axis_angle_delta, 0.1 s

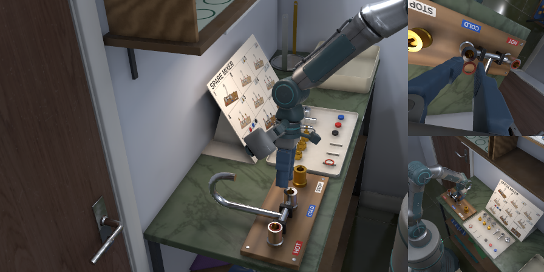R 362 314 108, -13 22 -97, -49 83 26, 26. Base. Camera -363 1015 924, 70 -45 -55, -58 -81 -8

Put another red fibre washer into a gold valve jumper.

position: -0.2 -0.2 0.0; rotation: 0.98 -0.18 -0.08 0.1; gripper: 0.0
base: 0.0 0.0 0.0
